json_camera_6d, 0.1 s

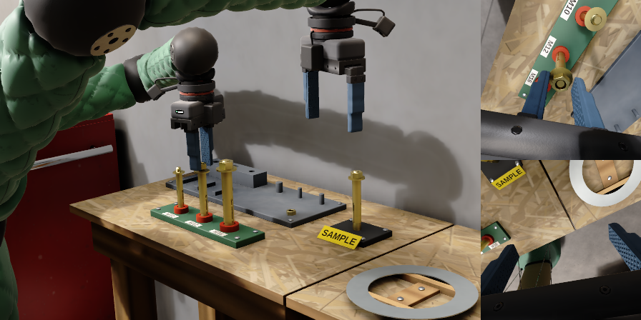R 141 -66 1223, 4 97 26, 44 21 -87, 110. L -74 3 1509, 5 97 26, 53 -24 81, 28. Camera 506, -5 -97 -26
{"right": {"position": [0.141, -0.066, 1.223], "rotation": [0.898, -0.149, 0.413, 0.437, 0.213, -0.874], "gripper": 0.110}, "left": {"position": [-0.074, 0.003, 1.509], "rotation": [-0.845, -0.095, 0.526, 0.533, -0.243, 0.811], "gripper": 0.028}}

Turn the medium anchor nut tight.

{"right": {"position": [0.141, -0.066, 1.223], "rotation": [0.898, -0.149, 0.413, 0.437, 0.214, -0.873], "gripper": 0.110}, "left": {"position": [-0.074, 0.002, 1.509], "rotation": [-0.963, -0.023, 0.269, 0.265, -0.261, 0.928], "gripper": 0.028}}
